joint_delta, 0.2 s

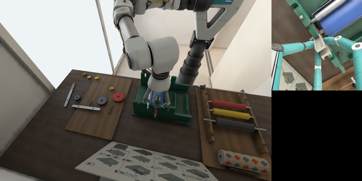R joints 104 45 -105 74 -78 87 92, 617 -258 145, -6 3 -100, -43 90 5, 16, tips 0 -9 200, 20 11 203, -8 8 201. Torso joints 311. Base. Camera 947 -266 644, -61 -17 -77, -22 97 -4

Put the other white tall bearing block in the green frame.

R492500501489507500488485t500503499i487493497m505502499
